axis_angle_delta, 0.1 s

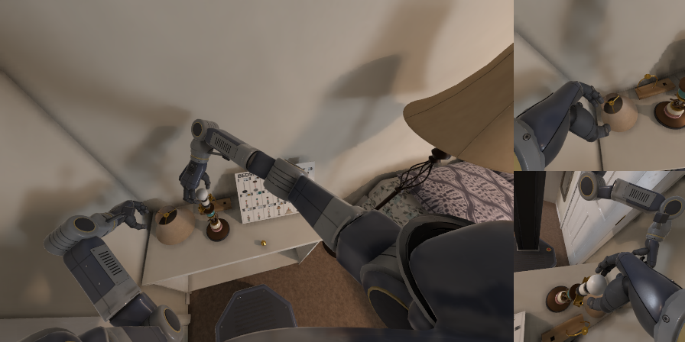R 491 107 374, 0 0 -100, -73 68 0, 53, tips 15 13 125, 24 80 125, 6 81 125, -10 40 66, -21 39 60. L 462 328 323, 4 -20 -98, -99 -17 0, 44, tips 15 -17 124, 24 -76 126, 6 -77 126, -10 -40 66, -21 -39 59. Base. Camera 109 -17 921, 62 -15 -77, -23 -97 0

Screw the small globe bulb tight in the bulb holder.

right position: 0.0 0.0 0.0; rotation: -0.66 -0.27 -0.70 0.2; gripper: 4.5; thumb: 0.0 0.4 0.0; index: 0.0 -0.4 0.0; middle: 0.0 -0.5 0.0; ring: 0.0 0.0 0.0; little: 0.0 0.0 0.0
left position: 0.0 0.0 0.0; gripper: 4.4; thumb: -0.1 0.0 0.0; index: 0.0 0.0 0.0; middle: 0.0 0.0 0.0; ring: 0.0 0.0 0.0; little: 0.0 0.0 0.0
base: 0.0 0.0 0.0
